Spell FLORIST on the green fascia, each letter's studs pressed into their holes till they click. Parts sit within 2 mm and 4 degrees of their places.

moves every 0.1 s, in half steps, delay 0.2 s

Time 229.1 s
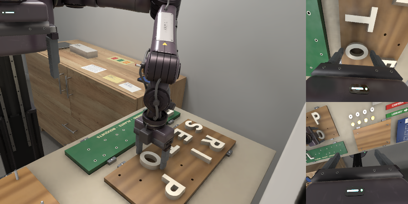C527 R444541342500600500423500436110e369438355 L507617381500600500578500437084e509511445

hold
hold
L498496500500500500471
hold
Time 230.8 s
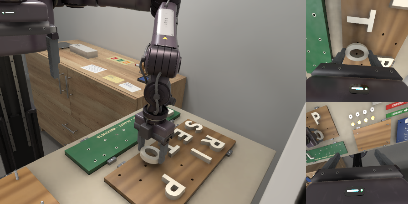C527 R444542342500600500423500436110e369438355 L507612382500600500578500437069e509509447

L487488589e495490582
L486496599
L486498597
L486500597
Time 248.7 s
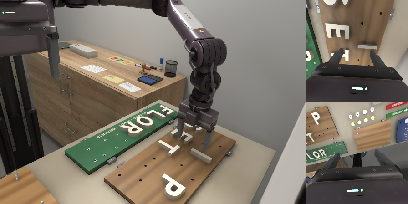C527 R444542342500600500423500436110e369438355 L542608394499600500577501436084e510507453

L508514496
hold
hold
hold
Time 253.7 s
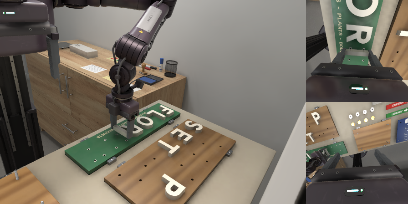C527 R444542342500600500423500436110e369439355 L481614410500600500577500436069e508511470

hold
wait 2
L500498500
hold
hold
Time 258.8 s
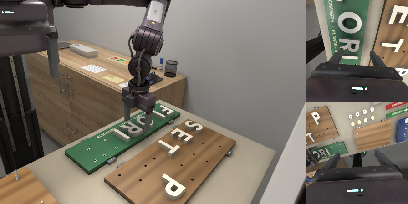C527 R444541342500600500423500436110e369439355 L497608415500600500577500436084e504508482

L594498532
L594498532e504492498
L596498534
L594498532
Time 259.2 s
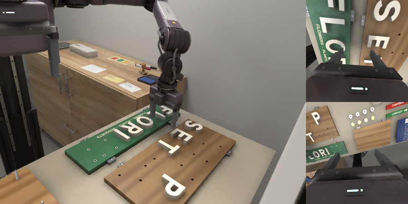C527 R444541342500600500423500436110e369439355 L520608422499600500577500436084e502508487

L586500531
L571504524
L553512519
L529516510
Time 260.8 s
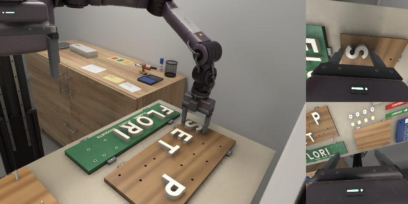C527 R444542342500600500423500436110e369438355 L549618432500600500577500436084e505510479

hold
L498496500500500498471
hold
hold
hold
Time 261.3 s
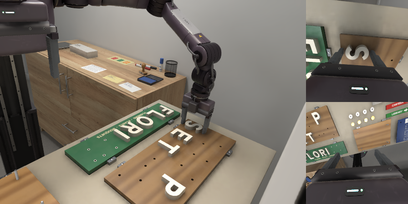C527 R444541342500600500423500436110e369438355 L549619432500600500577500436084e505510479

hold
hold
hold
hold
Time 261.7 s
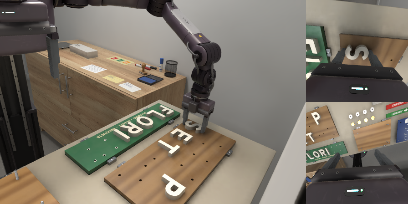C527 R444541342500600500423500436110e369438355 L549618432501600500577500436069e505510479

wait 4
L496498502
hold
hold
hold
L496490500
L496480500
L496470500
L492462500
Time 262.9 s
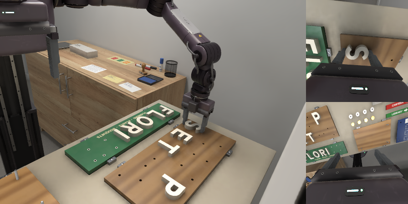C527 R444541342500600500423500436110e369438355 L549618432500600500577500436069e505510479

L475456490
L451456481
L426472472
Re508504498 L406488462e500494502
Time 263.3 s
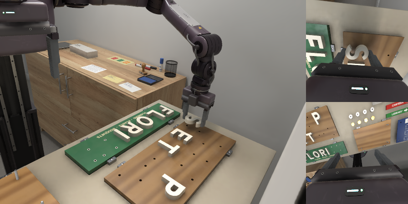C527 R444541342500600500423500436110e369438355 L547610431501600500577499436069e504508483

L400496460
L400498458
L398500460
L400498458
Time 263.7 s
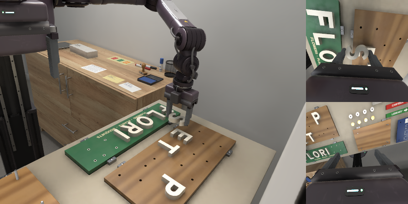C527 R444541342500600500423500436110e369438355 L528607423501600500577499436069e502507486

L400498460
L400498460e519498453
L400498458
L400498458
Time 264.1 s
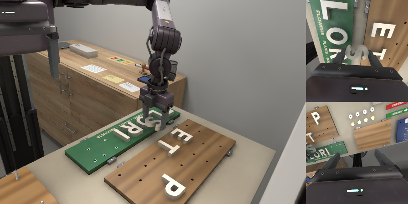C527 R444541342500600500423500436110e369438355 L507607414501600500577499436069e504508481

L402500460
L408502464
L430514472
L451526481e503512444
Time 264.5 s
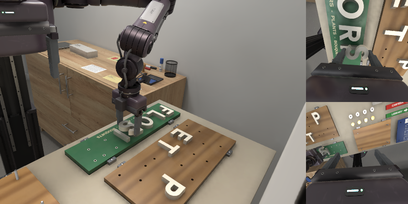C527 R444541342500600500423500436110e369439355 L485607405501600500577499436069e508508467

L473528490
L490520497
L496510502
L498502502
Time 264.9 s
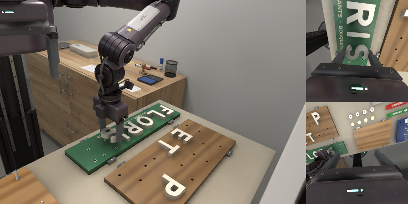C527 R444541342500600500423500436110e369438355 L474612400501600500577499436069e510511455

hold
hold
L498504498
L498510498500502500500
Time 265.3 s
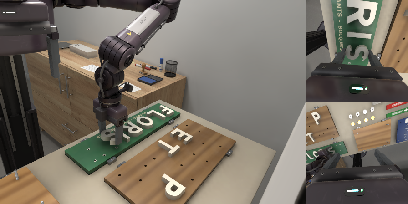C527 R444541342500600500423500436110e369438355 L473613400501600500577499436069e509512455

L498510500
L498508502
L496506502
L496506500
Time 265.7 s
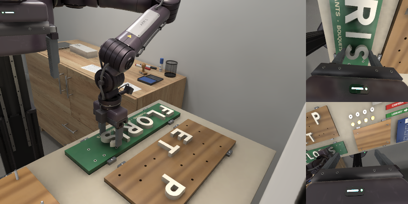C527 R444541342500600500423500436110e369438355 L474615400500600500576500436069e509513455

hold
hold
hold
L498504500
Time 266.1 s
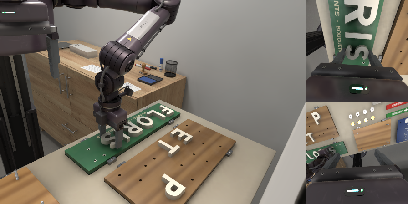C527 R444541342500600500423500436110e369438355 L474617400501600500576500436069e509513454

L498510500
L496516500
L496518502
L496522502
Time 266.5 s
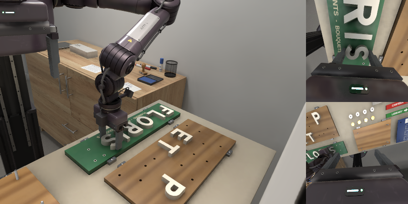C527 R444541342500600500423500436110e369438355 L474618400501600500576500435069e509514454

L496524500
L496526500
hold
hold
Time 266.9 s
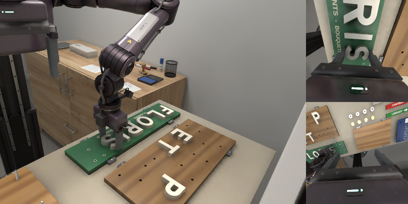C527 R443541342500600500423500436110e370438355 L474619400501600500576499435069e509514454

hold
L498512502
L498504502
L498500502
L496496502
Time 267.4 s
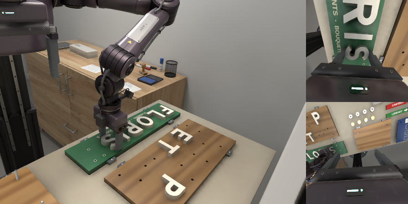C527 R444542342500600500423500436110e370439355 L474619400500600500576500435069e509515454

L496494500
hold
hold
hold
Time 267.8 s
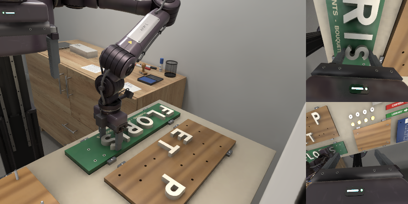C527 R444542342500600500423500436110e369439355 L474619400500600500576500435069e509515454

L496498500
L496500502500498500515
hold
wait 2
L498500502
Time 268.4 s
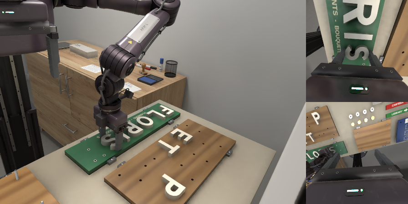C527 R444541342500600500423500436110e369438355 L474619400500600500576500435077e509515454

hold
L498496500
L498478500
L502458500
L520450499e501472516
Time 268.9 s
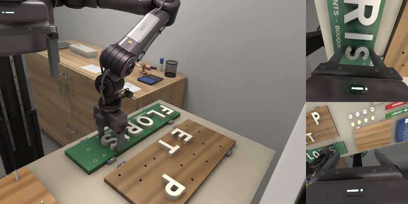C527 R444541342500600500423500436110e369438355 L474618400500600500577500436084e509515454

L544454499e500472528
L574470498e498480536
L594488496e498484530
L602498496
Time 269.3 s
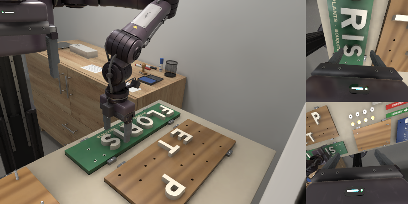C527 R444541342500600500423500436110e369439355 L481608400500600500576500436084e509509459

L602498496
L598498496
L592498495500498498500
L574504496
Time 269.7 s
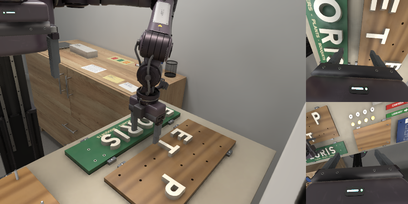C527 R444542342500600500423500436110e369439355 L504608399500600500577500436084e509507465

L556512497
L532516500
L512516501
L500510502
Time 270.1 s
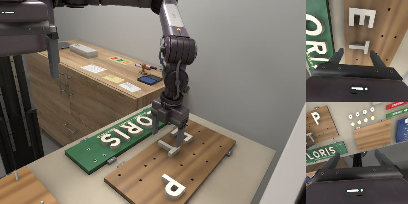C527 R444541342500600500423500436110e369438355 L520610398500600500577500436084e509507463

hold
hold
hold
L496510500
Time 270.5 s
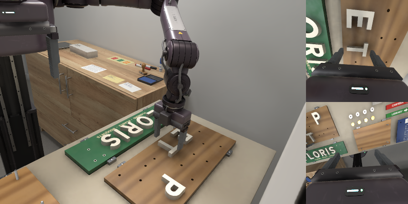C527 R444541342500600500423500436110e369438355 L521612398500600500577500436084e509508463

L496522500
L498524500
L498522500
L496514500
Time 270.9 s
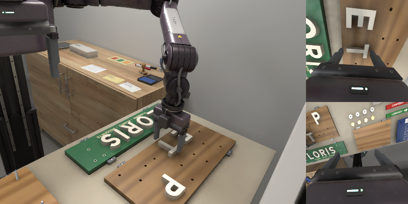C527 R444541342500600500423500436110e369438355 L521615398500600500577500436084e509509462

L496506500
hold
hold
L496498500500500500471
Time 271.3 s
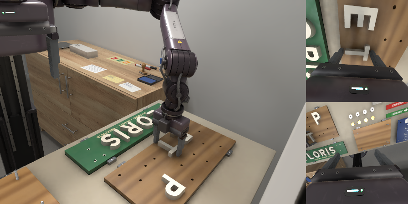C527 R444541342500600500423500436110e369438355 L521618398500600500577500436084e509511461

hold
hold
L498498502
hold
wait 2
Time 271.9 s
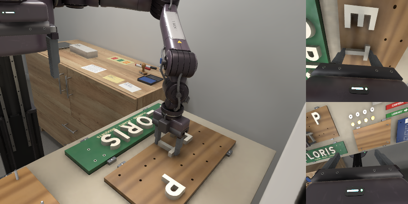C527 R444541342500600500423500436110e369438355 L521618398500600500577500436069e509511461

hold
L498490500
L498482500e500488500
L496472500e500484502
L492462500500500500500
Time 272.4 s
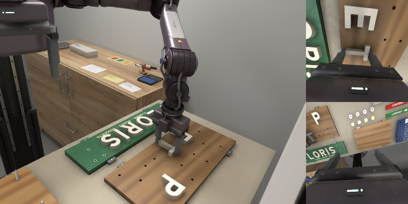C527 R444542342500600500423500436110e369438355 L521617398500600500577500436069e509511461

L472456496
L446456491
L421472485
L399488482
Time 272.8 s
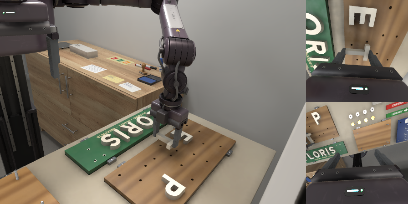C527 R444542342500600500423500436110e369438355 L517609397500600500577500436069e509507463

L391498479e504502464
L391498479e503504454
L391498479e501508446
L393498480e500510440
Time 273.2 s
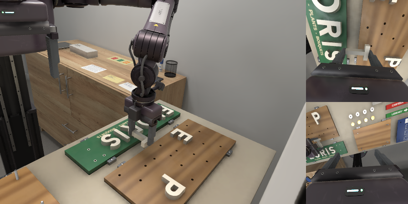C527 R444541342500600500423500436110e369438355 L496607393501600500577500436069e509507459

L395500482e496510432
L401502482
L423514485
L446526491
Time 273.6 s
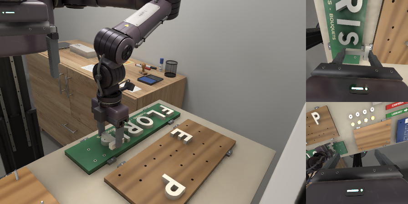C527 R444542342500600500423500436110e369439355 L472607389501600500577500436069e509509446

L470528496
L488522499
L498512502
L498502502
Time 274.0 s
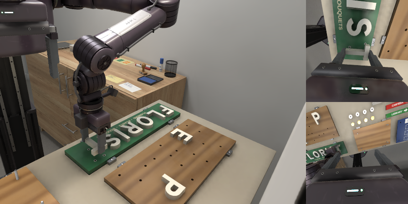C527 R444541341500600500423500436110e369439355 L463612387500600501577500436069e508513436

hold
hold
L496504500
L496510500
